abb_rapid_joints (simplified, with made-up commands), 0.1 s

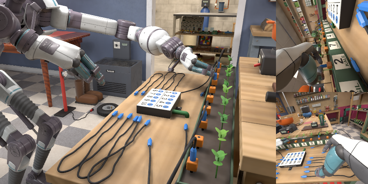R joints 90 81 -49 124 72 -47 75, 704 -294 195, 17 62 -77, 97 -25 1, 50, tips 22 10 154, 21 106 154, 9 55 93. L joints 108 43 -80 84 46 -6 -36, 1024 142 113, 94 0 -35, -7 98 -21, 2, tips 19 -42 133, 26 -73 137, 9 -56 79. Torso joints 285. Base. Camera 1084 -856 409, -35 86 -37, 93 37 0
T_ROB_R: MoveAbsJ [90.5,80.6,-49.0,124.0,71.5,-47.3,75.3], v10, fine, tool0;
T_ROB_R: g_MoveTo 50.0;
T_ROB_R: Set_thumb [21.6,10.0,153.6];
T_ROB_R: Set_index [21.0,106.1,154.3];
T_ROB_R: Set_middle [8.7,54.7,92.8];
T_ROB_L: MoveAbsJ [107.9,43.4,-79.8,83.8,46.4,-5.8,-36.4], v10, fine, tool0;
T_ROB_L: g_MoveTo 1.7;
T_ROB_L: Set_thumb [18.9,-42.4,132.6];
T_ROB_L: Set_index [26.4,-73.5,137.4];
T_ROB_L: Set_middle [8.8,-55.5,79.1];
Set_torso [284.7];
Set_base [0.0,0.0,0.0];

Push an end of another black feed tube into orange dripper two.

T_ROB_R: g_MoveTo 50.4;
T_ROB_R: Set_thumb [21.6,9.9,153.5];
T_ROB_R: Set_middle [8.8,54.7,92.9];
T_ROB_L: MoveAbsJ [106.1,44.7,-76.6,87.3,44.7,-8.3,-35.9], v150, fine, tool0;
T_ROB_L: g_MoveTo 15.1;
T_ROB_L: Set_thumb [22.9,-32.4,133.6];
T_ROB_L: Set_index [25.4,-83.5,135.4];
T_ROB_L: Set_middle [8.8,-55.5,86.1];
Set_base [0.1,0.1,0.0];
